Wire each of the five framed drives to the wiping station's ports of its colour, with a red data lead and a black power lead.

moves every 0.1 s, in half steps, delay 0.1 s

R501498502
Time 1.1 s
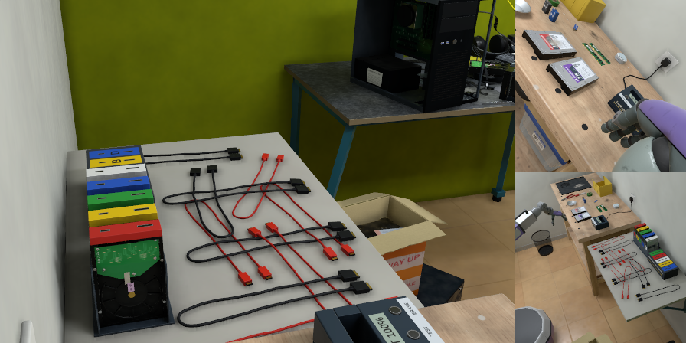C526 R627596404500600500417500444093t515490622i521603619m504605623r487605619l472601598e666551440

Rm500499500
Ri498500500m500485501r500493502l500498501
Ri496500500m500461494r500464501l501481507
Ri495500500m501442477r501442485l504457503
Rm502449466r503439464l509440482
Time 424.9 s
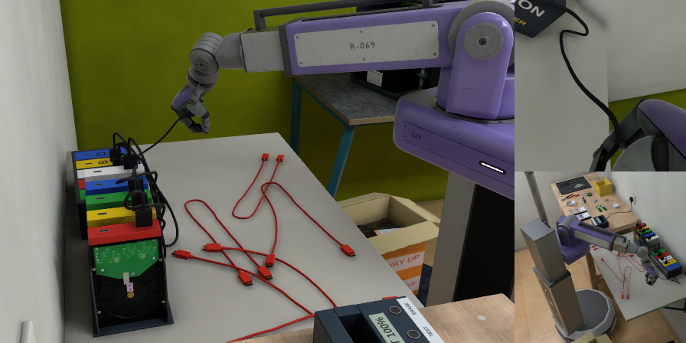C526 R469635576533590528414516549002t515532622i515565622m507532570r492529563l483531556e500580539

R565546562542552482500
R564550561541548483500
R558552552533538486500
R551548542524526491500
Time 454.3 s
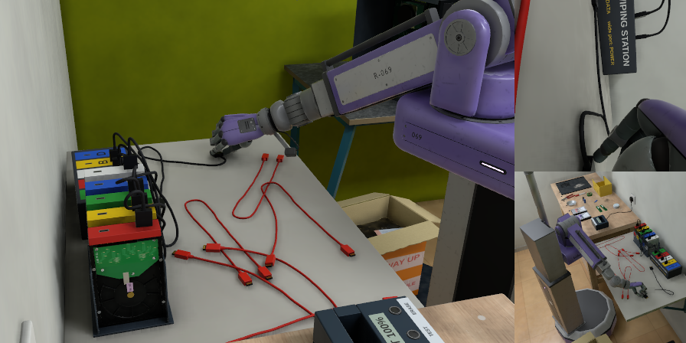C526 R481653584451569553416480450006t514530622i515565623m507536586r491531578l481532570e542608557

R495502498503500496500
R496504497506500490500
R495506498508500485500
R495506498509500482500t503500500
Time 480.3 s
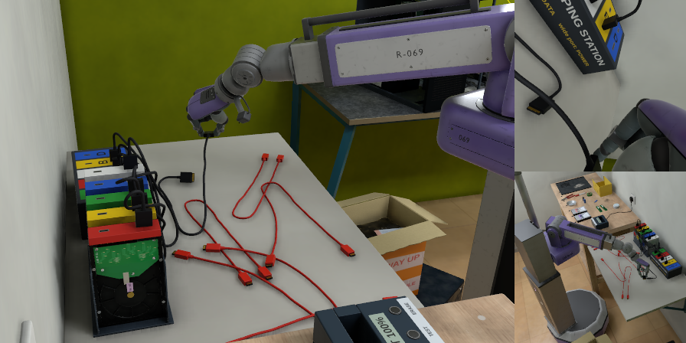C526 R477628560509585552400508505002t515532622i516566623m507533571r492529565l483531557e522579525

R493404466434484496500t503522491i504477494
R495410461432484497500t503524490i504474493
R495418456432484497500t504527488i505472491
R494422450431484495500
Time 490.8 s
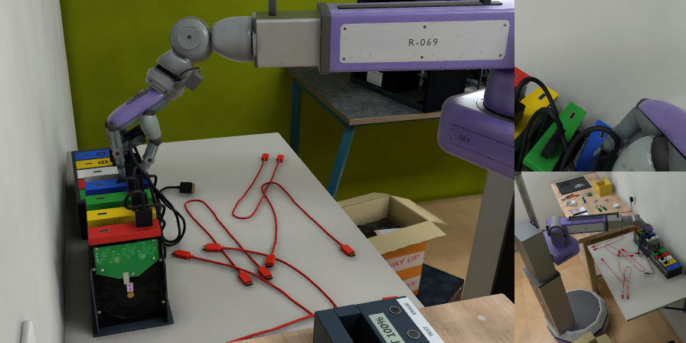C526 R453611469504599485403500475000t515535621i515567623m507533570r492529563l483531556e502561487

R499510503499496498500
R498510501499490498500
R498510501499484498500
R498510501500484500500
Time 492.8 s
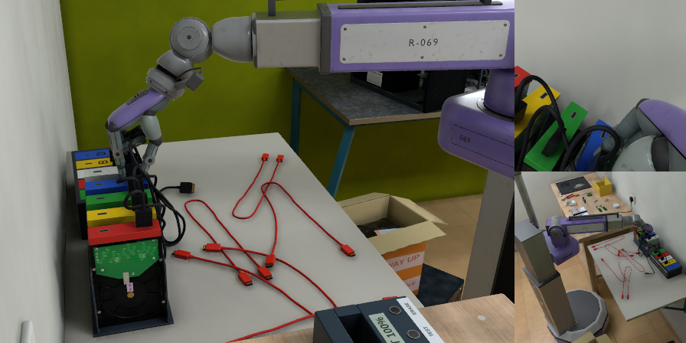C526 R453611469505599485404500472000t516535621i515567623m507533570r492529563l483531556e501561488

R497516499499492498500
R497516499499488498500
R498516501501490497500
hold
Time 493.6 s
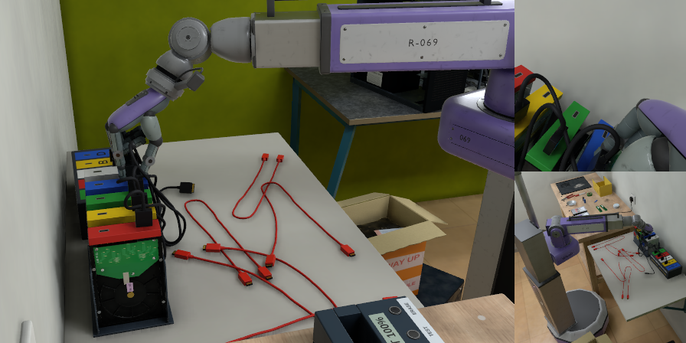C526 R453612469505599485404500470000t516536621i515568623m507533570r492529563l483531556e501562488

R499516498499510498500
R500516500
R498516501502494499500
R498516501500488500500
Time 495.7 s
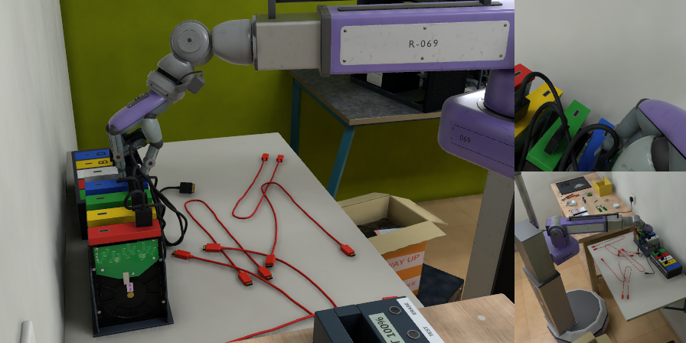C526 R453613469505599485404500471000t516536621i515568623m507533570r492529563l483531556e501562488

R497506499t500498500i501494499m500502512r499502512l500500509
R498504501t500489501i500503500m499503513r499502511l500501513
R498502501t499489501r499502509
Rt500490501i500504500m500501505r499502506
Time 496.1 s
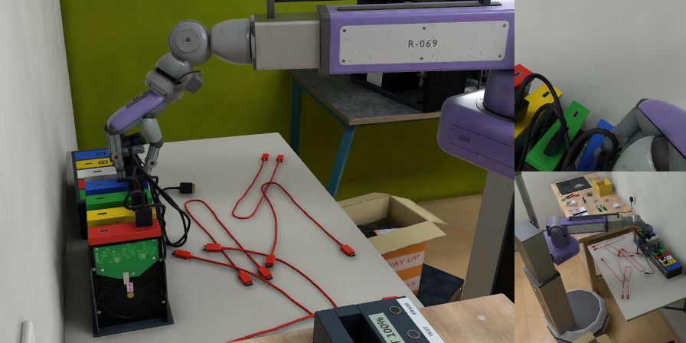C526 R453612469505599485404500471007t515530621i515569623m506535583r492530572l482531566e501562488

R499500503t500492501i500502500m500501503r499502506
Rt500495500r499503507l501501502
Ri500499500r500502507
R501500502r500502505
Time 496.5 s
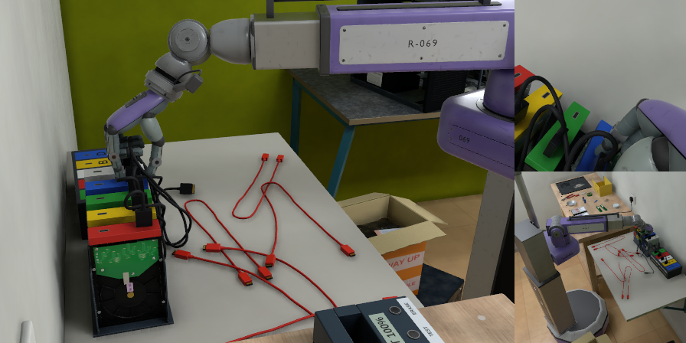C526 R453612469505599485404500471018t515521622i515571623m506536587r491532578l482532570e501562487

R501496502t499500500
R499490503
R498478505t500503500r500500501
R499466507
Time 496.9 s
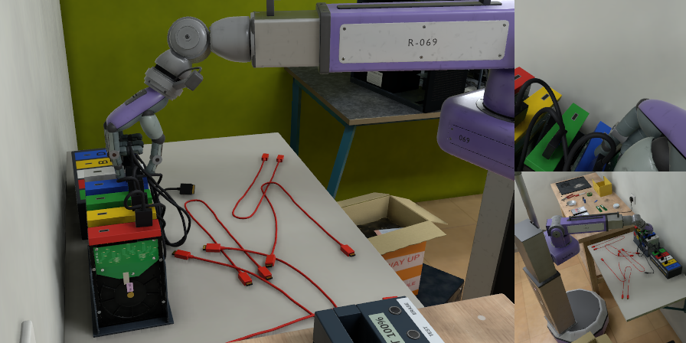C526 R453611469505599485404501470017t514521622i515570623m506536587r491532581l482532570e501561488

R499448507t501503500r500500499
R499438507r500499497
R498454505
R501480502r500499498
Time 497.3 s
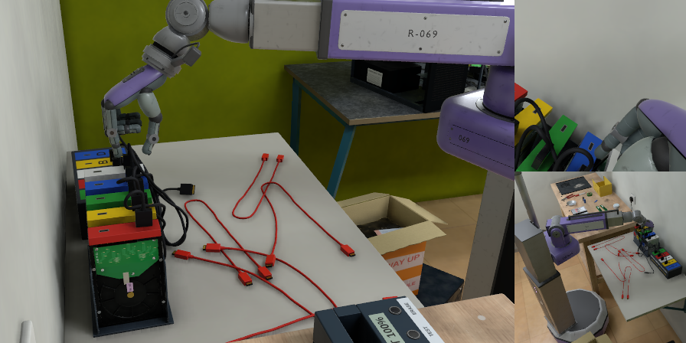C526 R452601470505599485404501471014t515524622i515570623m506536587r491532580l482532570e500554489

hold
hold
hold
R503472512500506500500i500501500
R506448526500518500500
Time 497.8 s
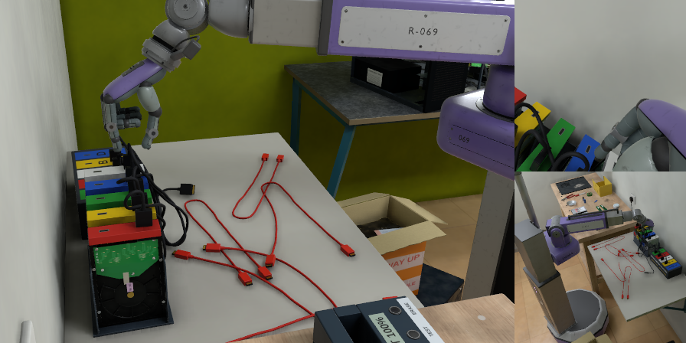C526 R452600470506599485404501471014t515524622i515570623m506536587r491532579l482532570e500552489

R512446545499538503500
R516464559497556504500
R519482564495568504500
R518496567495570504500
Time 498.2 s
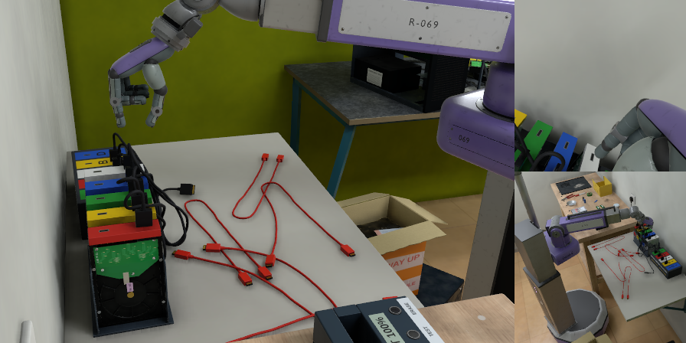C526 R453592476502599483401500487014t515525622i515571623m506536587r491532579l482532570e506545491

R517510565495570504500
R517518565497570504500
R517526565498570505500
R518532567498572505500
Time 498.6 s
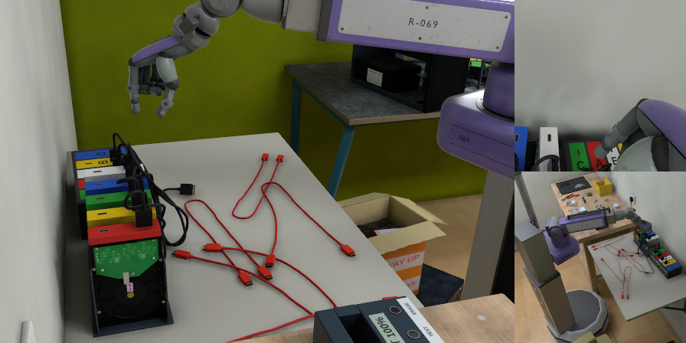C526 R457592488491598481406498533014t515525622i515571623m506536587r491532579l482532570e514547491

R518538567497570504500
R517542565497570504500
R518550567499570503500
R518556567499572503500
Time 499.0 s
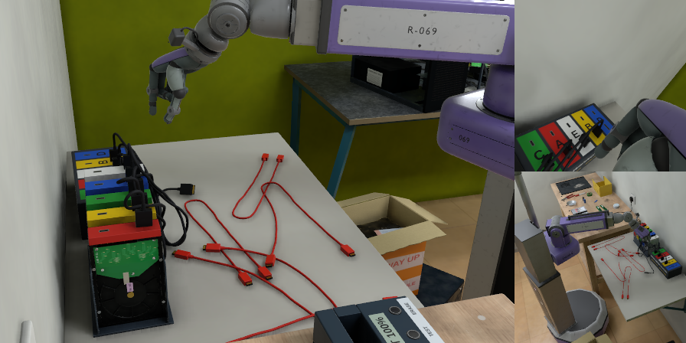C526 R460598501480597485431497573014t515525622i515571623m506536587r491532579l482532570e516553490

R518564567497572504500
R517570565497570504500t500499500
R517582565497570504500
R515590566496570502500
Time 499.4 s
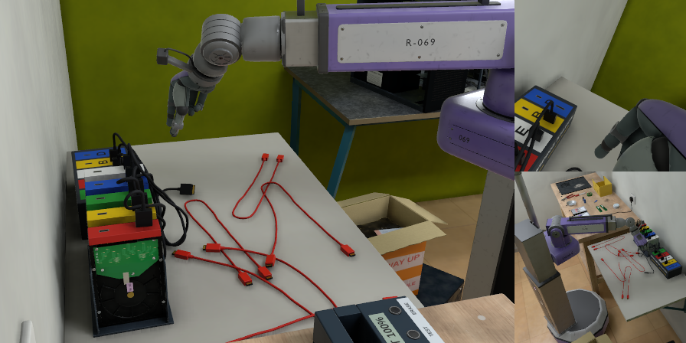C526 R463611516472596496478498598014t515524622i515571623m506536587r491532579l482532570e512563491

R516598561496564502500
R514600553498554501500
R511594541500536500500
R507582530500520500500
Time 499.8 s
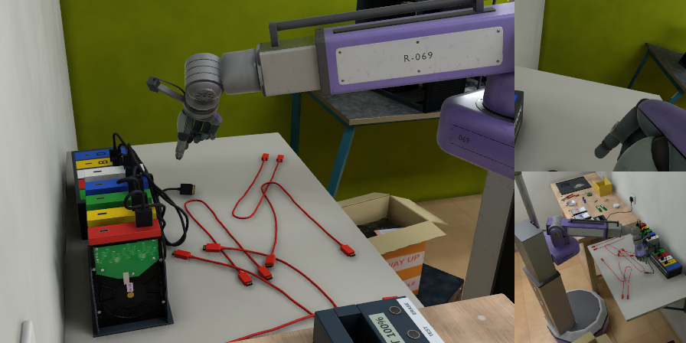C526 R466629528470595506520500598015t515524622i515571623m506536587r491532579l482532570e504578495

R506566517500508500500
R504548509
R502526504
R500510500
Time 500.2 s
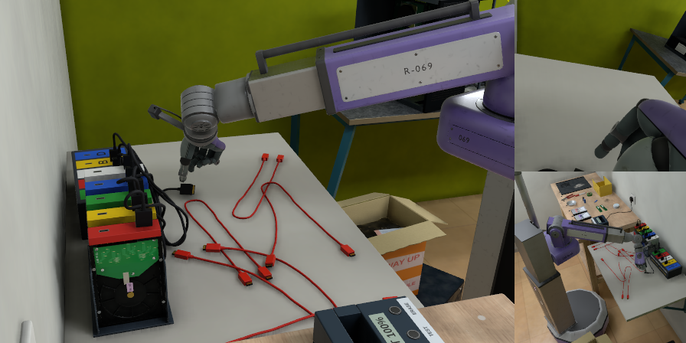C526 R467643533470595509529500596015t515524622i515571623m506536587r491532579l482532570e502589498

hold
hold
hold
R501508502500496500500
R501518502500492500500
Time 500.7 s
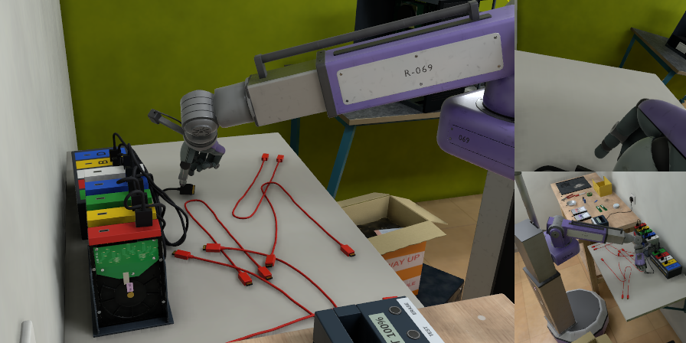C526 R467645533470595509529500596015t515524622i515571623m506536587r491532579l482532570e501591498

R499524503500490500500
R499524503500490500500
R497522504
R496520502
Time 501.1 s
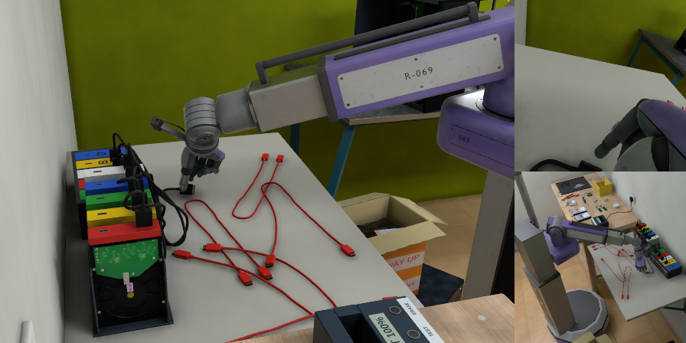C526 R467649533470595507524500597015t515524622i515571623m506536587r491532579l482532570e503594499

R496514500
R497510499
hold
R500502500
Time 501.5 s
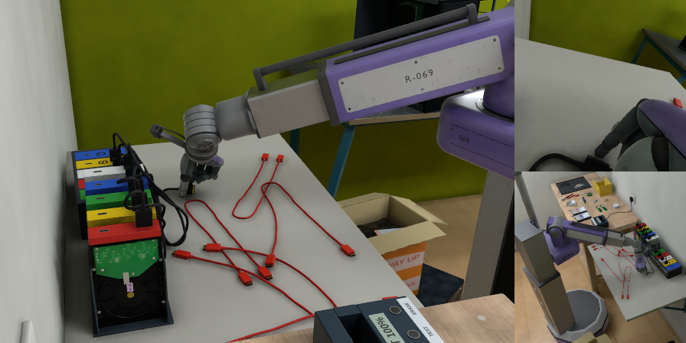C526 R466652534470595507523500597015t515524622i515571623m506536587r491532579l482532570e502597499

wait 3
Rt500503500i500499500
Rt500505500i500497500
hold
Rt500504500i500497500
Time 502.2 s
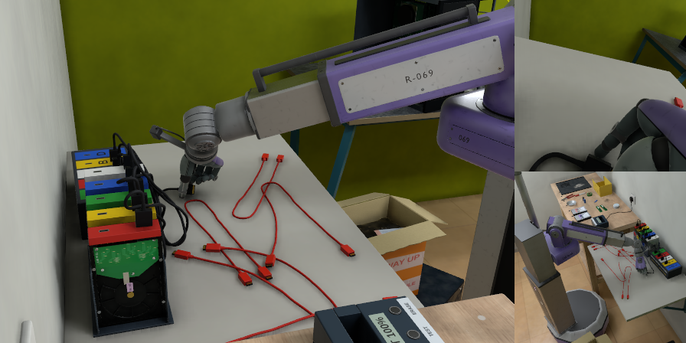C526 R466652534470595507523500597014t515525622i515570623m506536587r491532579l482532570e502597500

Rt500504500i500497500
Ri500496499
Rt500504500i500496499
Rt500504500
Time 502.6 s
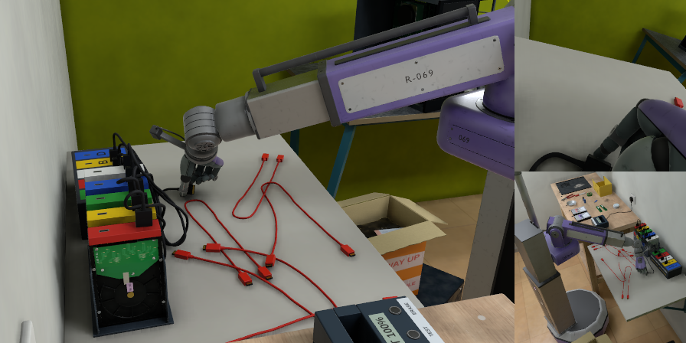C526 R466652534470595507523500597005t515531622i516566623m506536587r491532579l482532570e502597500

Ri500502500
Rt500504500
Rt500504500
Ri500502501
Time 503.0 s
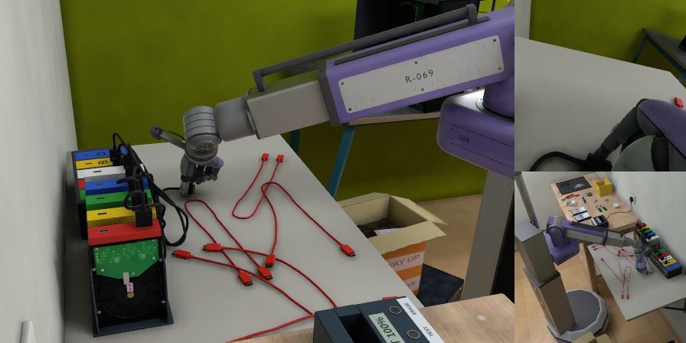C526 R466652534470595507523500597002t515534622i516564622m506536587r491532579l482532570e502597500

Rt500504500i500504501
Rt500504500i500506501
Rt500504500
Rt499504500i499503500
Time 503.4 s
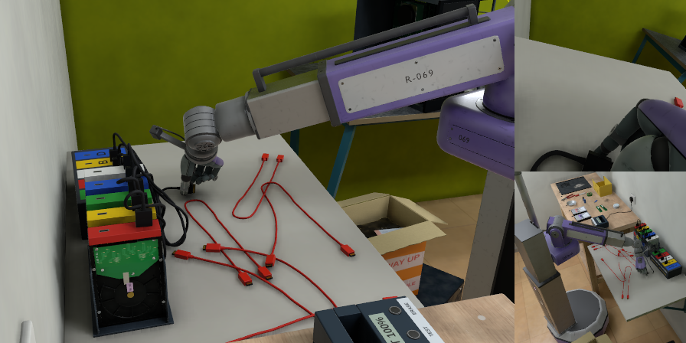C526 R466652534470595507523500597000t515538622i516570623m506536587r491532579l482532570e502597500

Rt499504500
Rt500502499i500493500
Rt501508496i502486498m500499497r500499497l500500499
Rt501514493i502481496m500498496r500499496l501499496
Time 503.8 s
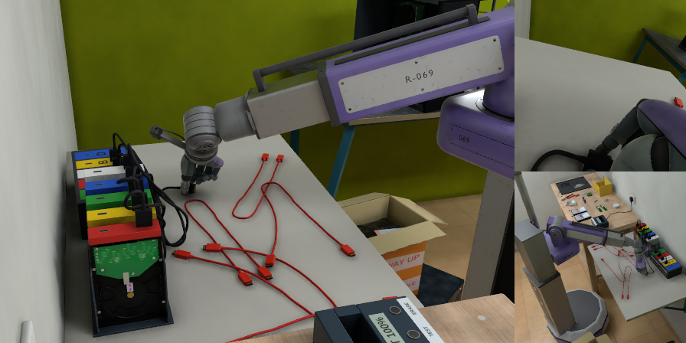C526 R466652534470595507523500597000t515540623i515571623m506537587r491532579l482532570e502597499

Rt501515493i502484496m500498496r500499496
Rt501514493i501489497m500498496r500499496l501499496
Rm500498496r500499496l501499496
Rm501498496r500499496
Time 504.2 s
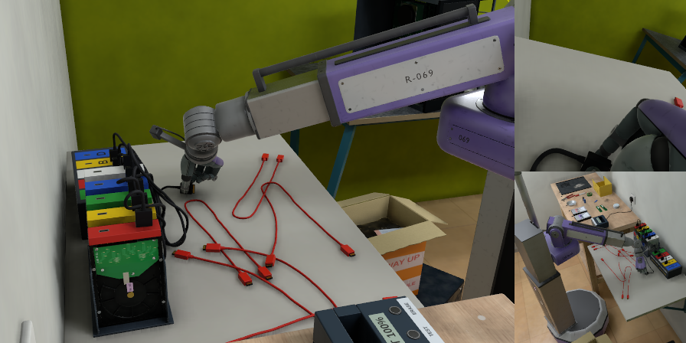C526 R466652534470595507523500597000t516543621i516562622m506536584r491530575l483531566e502597500

Rm501498496r500499496l501500496
Rm500498496r500499496l501500496
hold
R501498502500496500500t501514494i502488497m500499496r500499496l500500497
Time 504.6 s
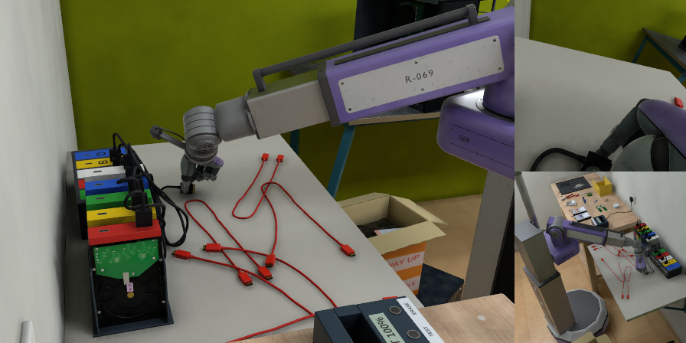C526 R466652534470595507523500597000t516543621i516562622m506535582r492529571l484531561e502597500

R501494511500478500500m501499496r500499496
R500490520501460502500
R502488528501448502500i502487497m500499496r500500496
R503488530501446502500
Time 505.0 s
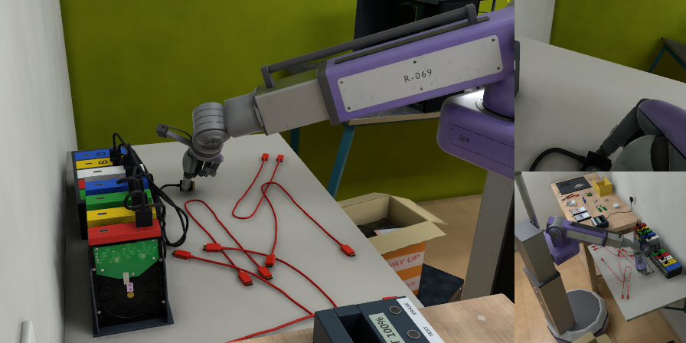C526 R466652535470595503510500600000t516543621i516562622m507535579r492528567l484530557e505597502

R504490531500446500500t502515493m500499496
R506492532500444500500t502519493i502485496m500499496
R509494533500444500500
R511494537501444502500t502519492m500499496r500501498
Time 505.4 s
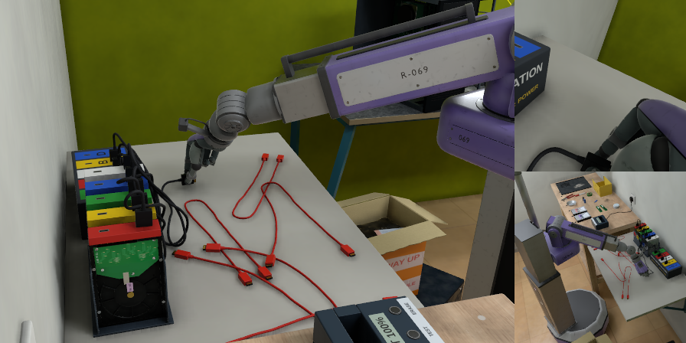C526 R467650541472595490468500595000t516542622i516561622m507534574r492528566l483531557e515595513

R513494538501446502500
R513494538501446502500
R515496537500446500500
R513498538500444500500
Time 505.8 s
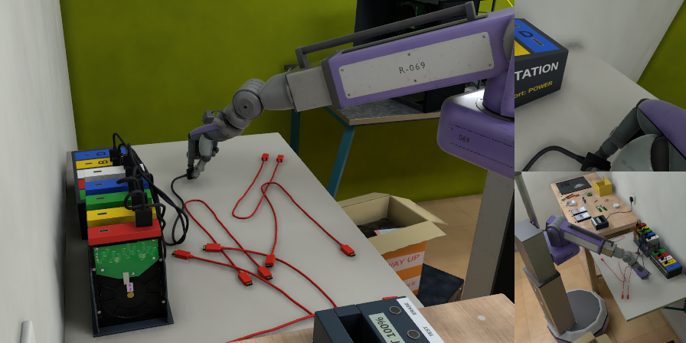C526 R469649548477595480436500577000t516543622i516561622m506533572r492529565l483531557e522594527

R511498537501444502500
R507498534501444502500
R506498532500444500500
R504498531500444500500
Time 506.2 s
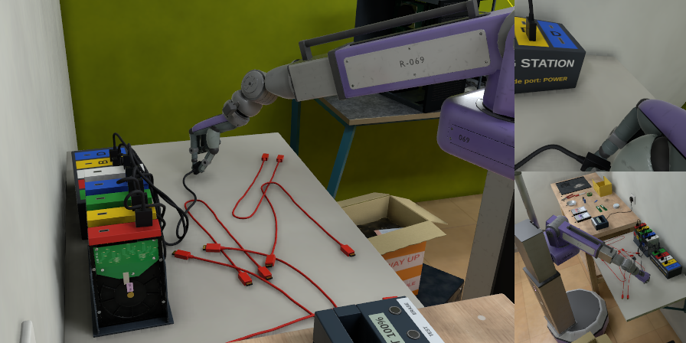C526 R472649554484595474415500552000t516543622i516561622m506533572r492529565l483531557e525594543

R501496530501444502500
R501498530501444502500
R502500528500444500500
R502500528499446498500
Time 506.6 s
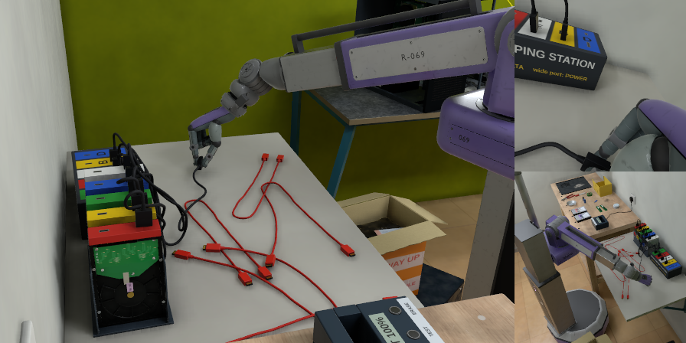C526 R473649561496595470401500512000t516543622i516561622m506533572r492529565l483531557e522595559

R500500529500446500500
R498500528500446500500
R498500528500446500500
R498500523499448498500
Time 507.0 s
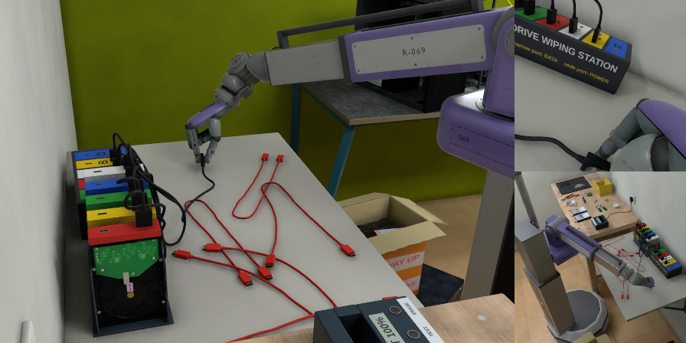C526 R473649567507595471403500475000t516543622i516561622m506533572r492529565l483531557e515596574

R499500516499466498500
R501500506500486500500
hold
R501498497500500500500
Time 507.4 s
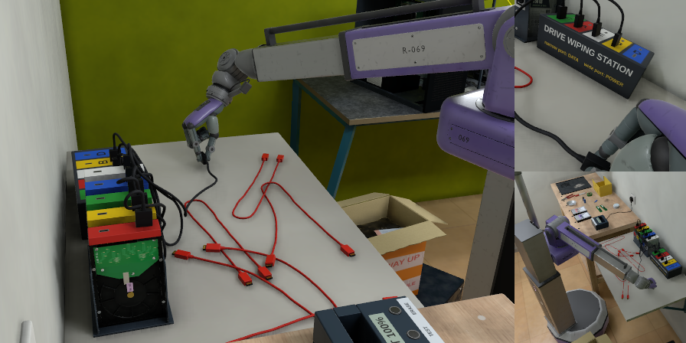C526 R473650570513595472410500456000t516543622i516561622m506533572r492529565l483531557e508596583

hold
hold
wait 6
R500498500502502499500
R499500498510510489500
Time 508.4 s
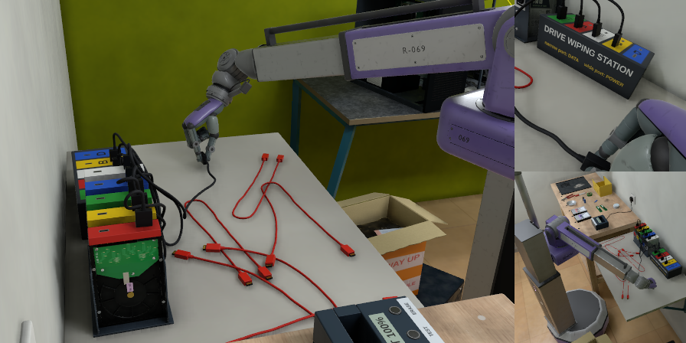C526 R473650570513595472410500456000t516543622i516561622m506533571r492529565l483531557e508596583

R499500494518520478500
R501502493522526472500
R499502494524528471500
R500504496523528469500t502520490i502486496m501499498r500500498
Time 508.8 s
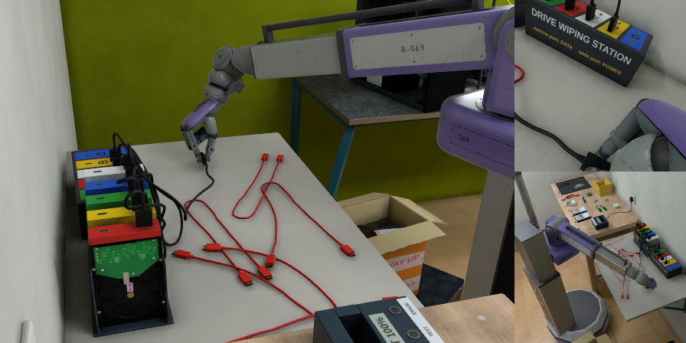C526 R473650569522595479407515467000t516543622i516561622m506533571r492529565l483531557e506593577

R498504496520526468500
R498504496519526465500
R499504498518524463500
R498506496516524464500
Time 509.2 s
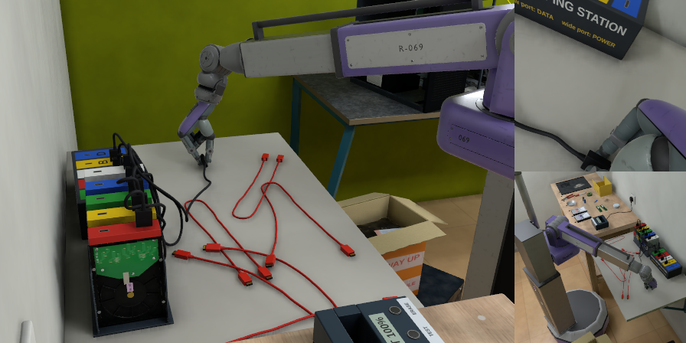C526 R474651569540591486408539489000t516544621i516562622m507533571r492529565l483531557e499590569

R499506498514522465500t501518491i503484495
R499504498509514476500
hold
hold
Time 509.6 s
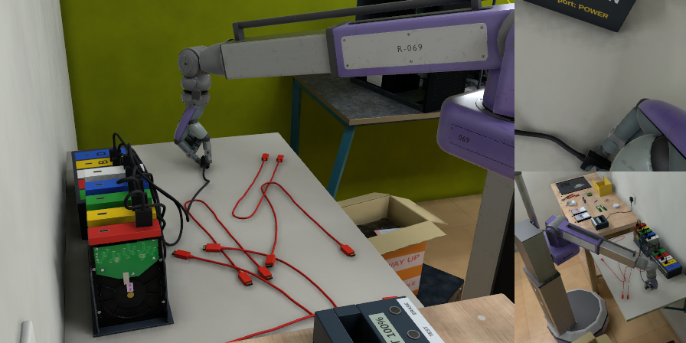C526 R474652569557581487419558506000t516544621i516562622m507533571r492529565l483531557e489590565

hold
Rt501509496i501492498m500500499r500500499
Rt500499500i500499500m500500501r500500501l500500501
Ri500501500m500500501r499500500l500500499
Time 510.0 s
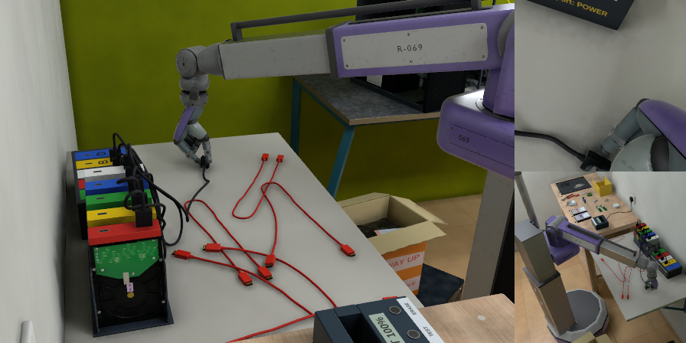C526 R474652569558580487420559506000t517544621i517562622m507533571r492529565l483531557e489590565

Rm500499500r500500499l501500500
Rt500500499i500502500m500500499r500500499l501500500
Ri500503500l500500501
Rt499496500i500507501m500500501r500500501
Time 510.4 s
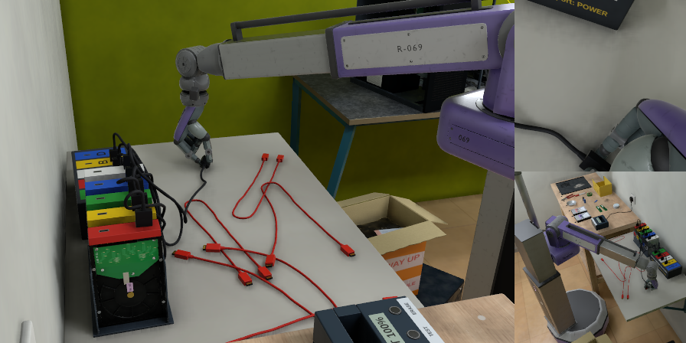C526 R474652569558580487420559506000t517541622i517562622m507533571r492529565l483531556e489590565

Rt498489500i499513501m500501507r500500503l500500502
Rt498484500i499517501m499502507r499502509l500501507
Ri498520501m499502507l500500508
R501502497500500500500t499494500i497522500m499502506r499502508l499502510
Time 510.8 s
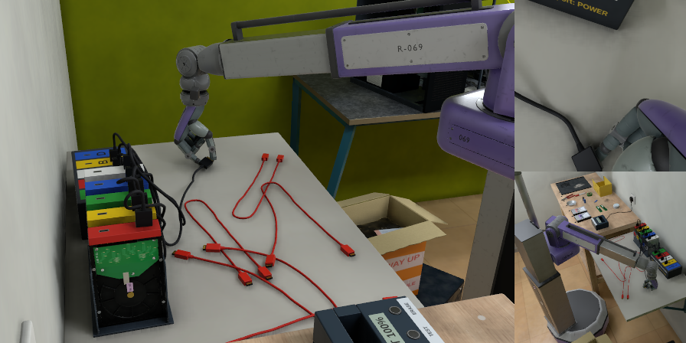C526 R474651569558580487420559506006t515529622i517565622m507534577r492529571l483531561e489590565

Rt500499500i497523500m500501503r500501503l500501504
Rt500501500i497525499m500501503r500501503l500501502
R499502498i497526499m500501503l500501502
R497502499i497527499l500501504
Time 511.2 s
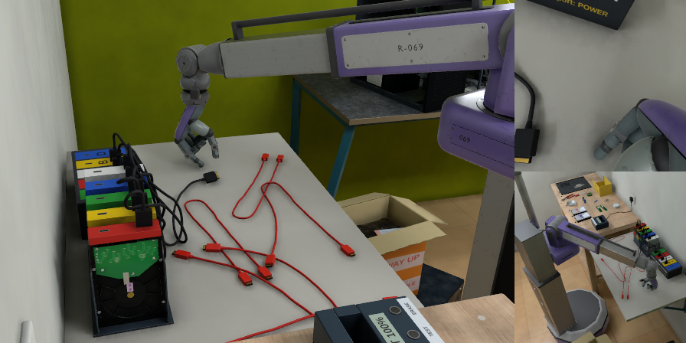C526 R474651569558580487420559506012t515526622i516568622m506536582r491531577l482532567e489589565

R495500498i497527498m500501502
R494502496i497527498m500500502l500500502
R494502496i498526497
R492498497i498525497
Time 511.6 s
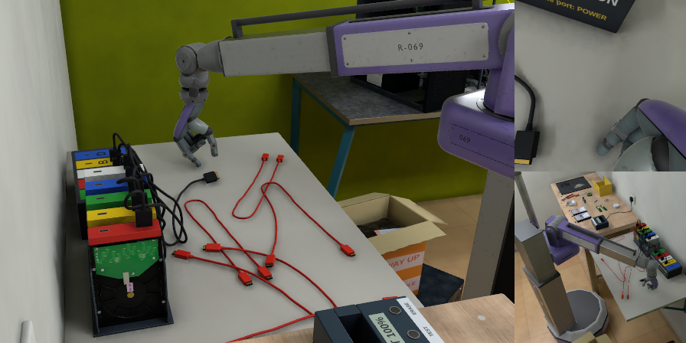C526 R474650569558580487420559506015t515526622i515574622m506537584r491532578l482532570e488588565

R487490500m500500502
R481480502
R478470504i499515497m500500501
R484472499510496506500i500504499
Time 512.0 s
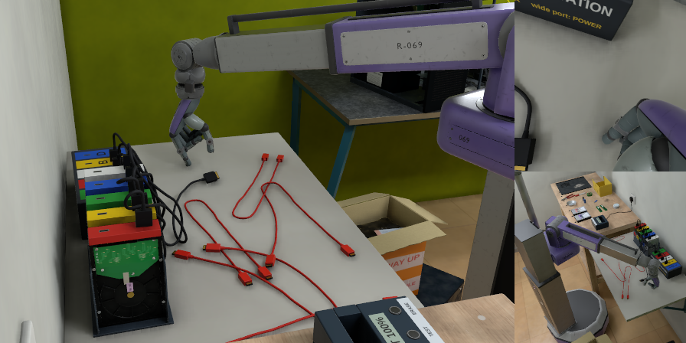C526 R472647569558580487420559506024t515526622i514592621m506536587r491532578l482532570e487586565

R498482490530490517500i501484503
R509494481545484525500i502479503
R513500476551482529500i501481502
R514502478554482530500i501489500
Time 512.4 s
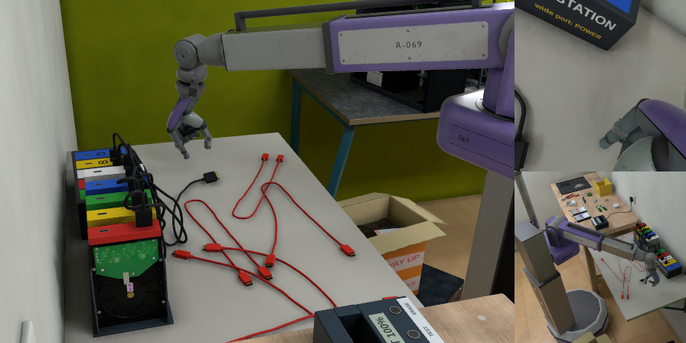C526 R470644568549587508413548512018t515526622i515581623m506536587r491532578l482532570e490582555

R514504478556482529500i500494500
R512504479554480530500i500496500
R513506481554480530500i500496500
R513506481554482530500
